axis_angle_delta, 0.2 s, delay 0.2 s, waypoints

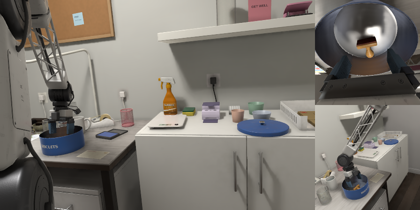R 698 432 86, -21 1 -98, -5 -100 0, 94. Camera -171 -313 375, 94 27 -19, 26 -96 -8

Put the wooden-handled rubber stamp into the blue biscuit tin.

position: 0.0 0.0 9.1; rotation: -0.33 0.92 -0.21 0.1
